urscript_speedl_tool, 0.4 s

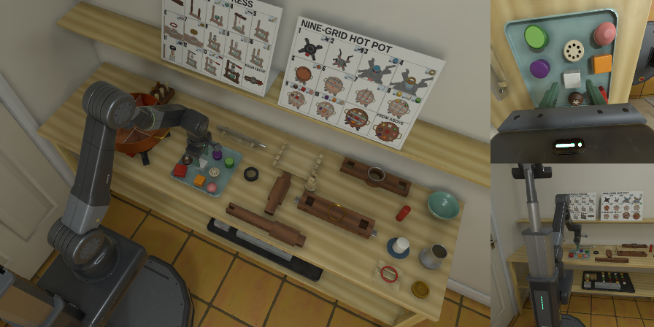R -170 1267 822, -1 100 0, -46 0 -89, 53. Base. Camera 1336, 0 85 53, 100 0 0

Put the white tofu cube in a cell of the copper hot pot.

speedl(in_tool([-0.001, -0.001, 0.017, 0.00, 0.01, 0.02]), a=5)
rq_move(133)
set_base([0.000, 0.000, 0.000])
